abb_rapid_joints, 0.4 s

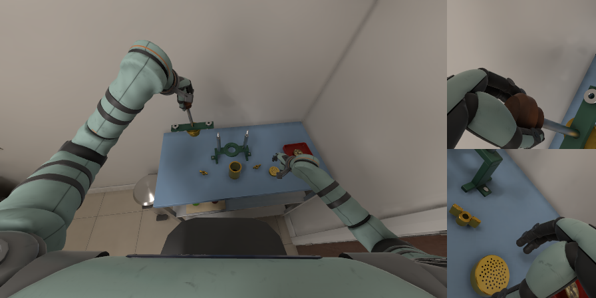R joints 6 38 -25 108 38 -70 49, 419 -254 54, 0 0 -100, 99 12 0, 62, tips 13 2 105, 20 77 105, 6 77 105. L joints 54 35 -27 118 84 -132 88, 486 125 366, 10 6 -99, -97 23 -9, 28, tips 13 -18 105, 20 -59 105, 5 -58 105. Torso joints 345. Base. Camera 86 0 684, 57 0 -82, 1 -100 0
T_ROB_R: MoveAbsJ [6.0,38.3,-25.1,107.6,37.5,-69.6,49.1], vmax, fine, tool0;
T_ROB_R: g_MoveTo 62.4;
T_ROB_R: Set_thumb [12.8,1.7,104.6];
T_ROB_R: Set_index [20.3,76.8,105.3];
T_ROB_R: Set_middle [5.8,76.7,105.4];
T_ROB_L: MoveAbsJ [53.8,34.9,-27.0,118.3,83.8,-132.0,88.2], vmax, fine, tool0;
T_ROB_L: g_MoveTo 27.8;
T_ROB_L: Set_thumb [12.8,-18.0,104.6];
T_ROB_L: Set_index [20.3,-59.0,105.2];
T_ROB_L: Set_middle [5.0,-57.9,104.9];
Set_torso [344.9];
Set_base [0.0,0.0,0.0];

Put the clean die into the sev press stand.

T_ROB_R: MoveAbsJ [5.4,37.7,-25.4,108.3,36.6,-70.0,49.5], vmax, fine, tool0;
T_ROB_R: Set_thumb [12.9,1.8,104.6];
T_ROB_R: Set_index [20.3,77.0,105.3];
T_ROB_R: Set_middle [5.8,76.3,105.4];
T_ROB_L: MoveAbsJ [54.1,35.0,-26.9,118.4,84.3,-132.3,88.6], vmax, fine, tool0;
T_ROB_L: g_MoveTo 12.8;
T_ROB_L: Set_thumb [13.4,-28.5,102.9];
T_ROB_L: Set_index [19.5,-53.4,103.4];
T_ROB_L: Set_middle [5.0,-53.6,103.0];
Set_base [0.1,0.1,0.0];
